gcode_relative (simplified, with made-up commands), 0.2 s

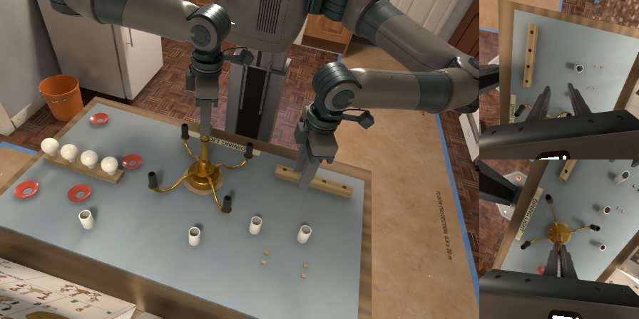R 545 3 210, 0 0 -100, 93 38 0, 7. L 569 263 170, 0 0 -100, 94 35 0, 44. Base. Camera 1111 212 757, -67 -13 -73, -30 95 10

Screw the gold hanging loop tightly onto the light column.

T1 G91 G1 X0.3 Y-0.4 Z-0.1 A0.1 B0.1 C0.0 S46.6
